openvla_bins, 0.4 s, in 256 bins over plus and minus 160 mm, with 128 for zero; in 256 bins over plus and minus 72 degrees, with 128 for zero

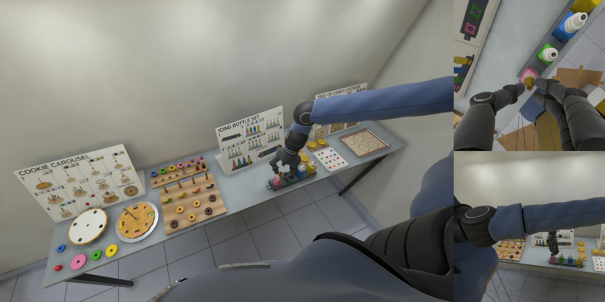R 270 111 888, -1 64 77, 81 46 -37, 16, tips 0 -20 177, 15 19 178, -15 18 178. Base. Head -15 50. Camera 890, 0 -64 -77

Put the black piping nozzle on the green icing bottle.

109 104 102 128 128 128 25 128 128 128 128 128 128 128 128 128 128 128 128 128 128
